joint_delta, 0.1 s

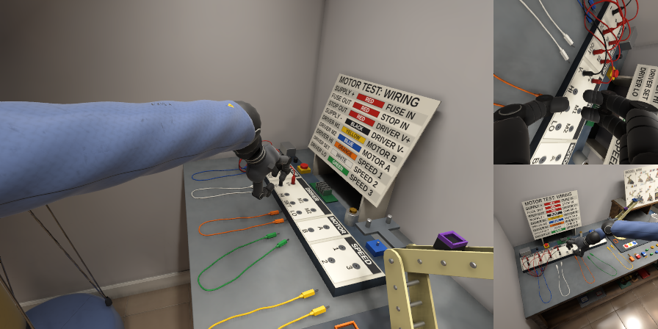R joints 45 47 -65 91 -35 -25 81, 893 -238 106, 54 32 -78, 73 27 62, 19, tips 0 -22 158, 15 20 160, -15 20 160. Torso joints 934. Base. Camera 543 -840 538, 34 81 -47, 92 -39 0

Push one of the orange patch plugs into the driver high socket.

R567479456457380518420501i500500500m500500500
